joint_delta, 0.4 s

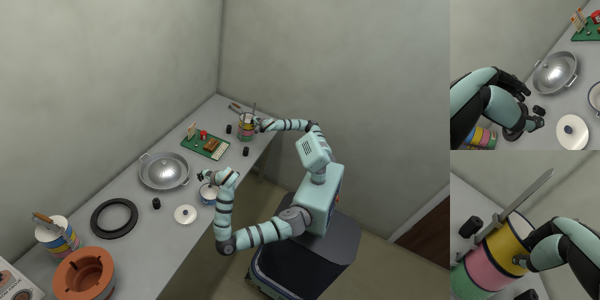R joints 58 77 -36 114 60 -104 111, 608 -387 158, 33 -22 -92, 77 -50 40, 0, tips 13 33 104, 18 45 105, 4 45 105. L joints 66 65 5 115 118 -136 81, 523 300 323, 18 -3 -98, -97 16 -18, 37, tips 13 -14 105, 18 -64 106, 3 -64 105. Torso joints 151. Base. Camera 119 941 1312, 32 -63 -71, -85 -52 8

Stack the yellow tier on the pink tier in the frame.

R493496497497488508501504t500497500i500503500m500503500 L500499500500499500500501t500500500 B500500500
